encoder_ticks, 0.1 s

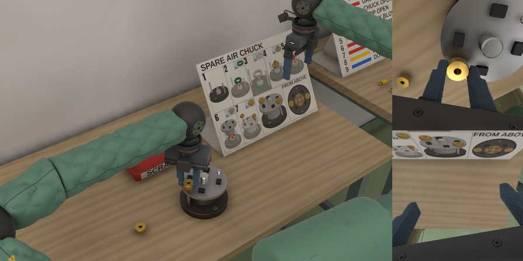R joints 18 110 1 103 113 -104 13, 531 -681 245, 0 0 -100, 0 -100 0, 110. L joints 113 10 -91 109 112 -86 35, 546 -202 109, 0 0 -100, -89 -46 0, 29. Torso joints 447. Camera -40 418 986, 52 -57 -64, -75 -67 -1
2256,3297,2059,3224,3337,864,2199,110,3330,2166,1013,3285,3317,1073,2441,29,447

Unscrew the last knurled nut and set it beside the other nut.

2256,3297,2059,3224,3337,864,2199,110,3366,2164,980,3283,3345,1105,2721,19,447
